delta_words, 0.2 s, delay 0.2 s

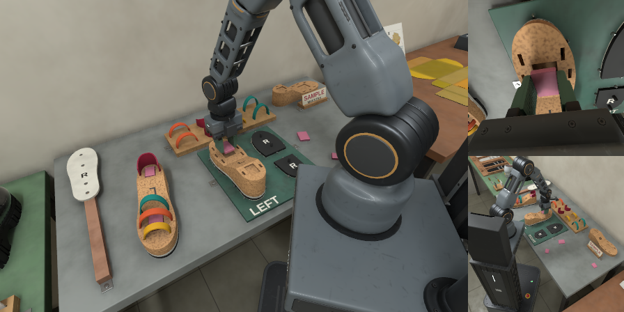R -49 474 602, 1 100 -1, 85 0 53, 34. Base. Camera 555, -3 66 75, 100 5 0

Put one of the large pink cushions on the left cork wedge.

R right 1 down 15 cw 2 tipleft 1 close 1 B500500500
